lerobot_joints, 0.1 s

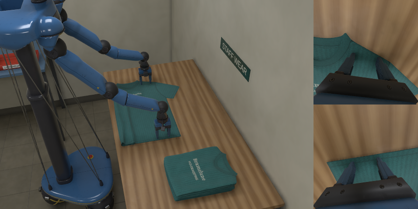R joints 10 35 36 0 -71 -100, 600 -313 15, 0 -1 -100, -100 0 0, 63. L joints 10 37 33 0 -70 -100, 605 303 14, 0 -1 -100, 100 -1 0, 62. Torso joints 784. Base. Camera 301 -1732 1389, 15 78 -61, 98 -21 -3
{"right_j1.pos": 10.4, "right_j2.pos": 35.4, "right_j3.pos": 36.1, "right_j4.pos": -0.3, "right_j5.pos": -71.4, "right_j6.pos": -100.2, "right_grip.pos": 67, "left_j1.pos": 9.6, "left_j2.pos": 37.2, "left_j3.pos": 32.7, "left_j4.pos": 0.4, "left_j5.pos": -70.0, "left_j6.pos": -100.0, "left_grip.pos": 66, "t1.pos": 783.8, "forward.pos": 0.0, "left.pos": 0.0, "turn_left.pos": 0.0}

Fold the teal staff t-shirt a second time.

{"right_j1.pos": 10.4, "right_j2.pos": 35.8, "right_j3.pos": 34.9, "right_j4.pos": -0.3, "right_j5.pos": -70.7, "right_j6.pos": -100.2, "right_grip.pos": 56, "left_j1.pos": 9.4, "left_j2.pos": 38.3, "left_j3.pos": 30.0, "left_j4.pos": 0.2, "left_j5.pos": -68.9, "left_j6.pos": -99.8, "left_grip.pos": 55, "t1.pos": 783.5, "forward.pos": 0.0, "left.pos": 0.0, "turn_left.pos": 0.0}
